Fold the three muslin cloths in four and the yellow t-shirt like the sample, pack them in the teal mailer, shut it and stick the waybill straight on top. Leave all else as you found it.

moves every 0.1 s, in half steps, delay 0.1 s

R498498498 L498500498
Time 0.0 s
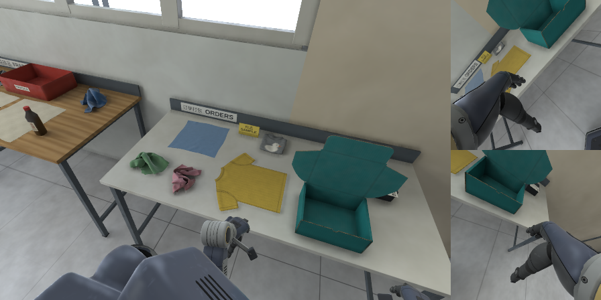C541 R620679295500600500557500582096t515488623i521606624m504606625r487607622l472604602e602679215 L518695350500600500443500418096t515512623i521394624m504394625r487393622l472396602e502693273

R496496499 L495496503
R494492501502500498500 L488488509502500500500
R492488502503502497500 L482478518503498497500
R492482500503502497500 L475470526503498497500
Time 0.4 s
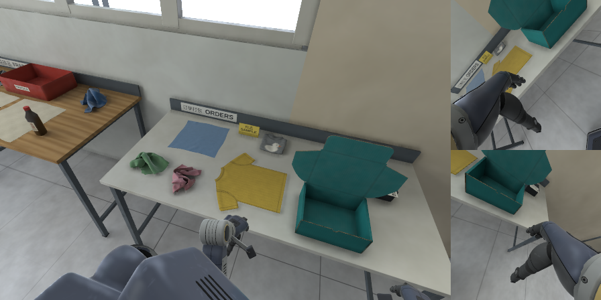C541 R620678295501600501558499582096t515488623i521606624m504606625r487607622l472604602e603678215 L517693353501600501443501418096t515512623i521394624m504394625r487393622l472396602e505692275

R490478500503502497500 L468464532503498497500
R488476503503502497500 L463456537505496497500
R488474503505504497500 L461454539505496497500e546460562
R488472503505504495500 L461454539505498497500e552440558
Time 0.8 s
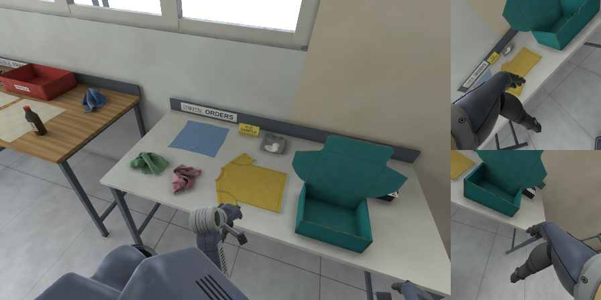C541 R618673296503600504559495580096t515488623i521606624m504606625r487607622l472604602e604677216 L510684361503600504446505416096t515512623i521394624m504394625r487393622l472396602e514685287

R488472501505504495500 L461452539505498497500e555424554
R488472501505502497500 L461452539505496497500e550414552
R488474501505502497500 L460454540505496497500e542412552
R488474503505504497500 L460454540505496497500e533406550
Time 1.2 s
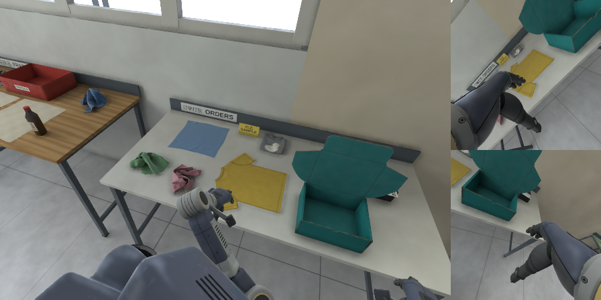C541 R616667296506599508561490579096t515488623i521606624m504606625r487607622l472604602e606674218 L502674370505600508447510415096t515512623i521394624m504394625r487393622l472396602e525667300

R488472503505504495500 L462454541507496496500e524404546
R486472501505502495500e514474497 L461454539507496496500e514404544
R488476501503502497500e512470491 L463456537e507412541
R490478500503502497500e510472492 L466460532503498497500e499432541
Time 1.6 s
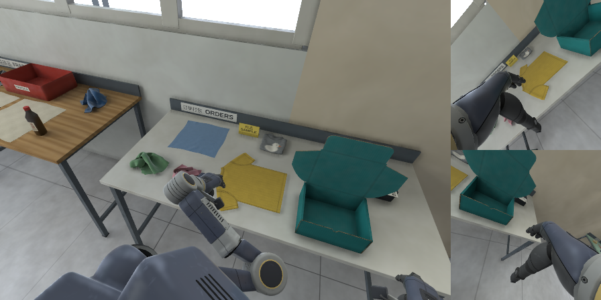C541 R614661297510599511562485577096t515488623i521606624m504606625r487607622l472604602e608669217 L494664379508599512450514415096t515512623i521394624m504394625r487393622l472396602e529645310

R490482502503502497500e508480498 L473470526505498497500e493462534
R494486501e506488501 L480478519504498499500
R496490501502502500500 L488486511
R496496499
